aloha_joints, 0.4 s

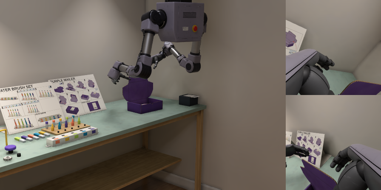R joints 2 0 121 48 -93 6, 419 -92 321, -28 61 -74, 90 43 1, 57, tips 15 11 124, 24 83 125, 5 83 125, -14 84 122, -36 83 110. L joints -16 20 112 78 -44 12, 417 165 256, 8 -92 -37, -100 -8 0, 96, tips 15 12 123, 26 -105 124, 5 -107 125, -16 -106 122, -40 -102 103. Torso joints 751. Base. Camera -1883 1851 693, 76 -62 -19, -63 -78 0
[-0.278, 0.345, 1.948, 1.369, -0.772, 0.215, 1.00, 0.015, 0.012, 0.123, 0.026, -0.105, 0.124, 0.005, -0.107, 0.125, -0.016, -0.106, 0.122, -0.040, -0.102, 0.103, 0.040, 0.004, 2.107, 0.846, -1.622, 0.100, 0.60, 0.015, 0.011, 0.124, 0.024, 0.083, 0.125, 0.005, 0.083, 0.125, -0.014, 0.084, 0.122, -0.036, 0.083, 0.110, 0.751, 0.000, 0.000, 0.000]

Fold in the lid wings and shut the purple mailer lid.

[-0.278, 0.345, 1.948, 1.369, -0.771, 0.215, 1.00, 0.015, 0.012, 0.123, 0.026, -0.105, 0.124, 0.005, -0.107, 0.126, -0.016, -0.107, 0.122, -0.040, -0.103, 0.103, -0.046, -0.030, 2.142, 0.777, -1.535, 0.299, 0.60, 0.015, 0.010, 0.124, 0.024, 0.082, 0.126, 0.005, 0.083, 0.125, -0.014, 0.083, 0.122, -0.035, 0.083, 0.110, 0.751, 0.000, 0.000, 0.000]
